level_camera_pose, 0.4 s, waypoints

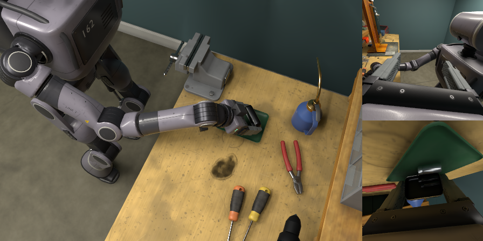R 218 967 530, 72 64 27, -35 -1 94, 77. L 13 610 820, -64 7 -76, -76 6 65, 94. Camera 1901, 0 88 48, 100 0 0
R555742382572564527465499594077 L503653455436507424424506565094

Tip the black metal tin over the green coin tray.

R554741383575560528465499594071
